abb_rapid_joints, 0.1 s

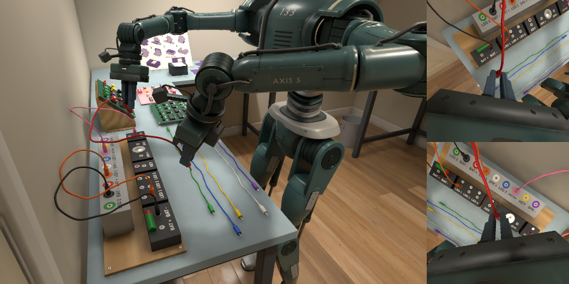R joints 89 27 -91 80 89 -71 8, 571 -75 1054, 20 24 -95, 72 -70 -3, 11. L joints 96 67 -102 101 104 -63 -13, 483 284 1052, 18 -36 -91, -70 -70 14, 11. Torso joints 489. Base. Camera 609 776 1365, -31 -82 -48, -94 35 0
T_ROB_R: MoveAbsJ [89.1,27.2,-90.8,80.5,88.6,-70.6,7.8], vmax, fine, tool0;
T_ROB_R: g_MoveTo 10.8;
T_ROB_L: MoveAbsJ [96.1,67.4,-101.5,101.3,104.3,-63.5,-13.4], vmax, fine, tool0;
T_ROB_L: g_MoveTo 10.8;
Set_torso [488.8];
Set_base [0.0,0.0,0.0];

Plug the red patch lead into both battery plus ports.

T_ROB_R: MoveAbsJ [86.3,20.7,-88.5,73.4,86.0,-62.0,13.2], vmax, fine, tool0;
T_ROB_R: g_MoveTo 0.0;
T_ROB_L: MoveAbsJ [92.2,68.9,-99.2,99.0,109.1,-54.1,-14.4], vmax, fine, tool0;
T_ROB_L: g_MoveTo 0.0;
Set_base [0.1,0.0,0.0];
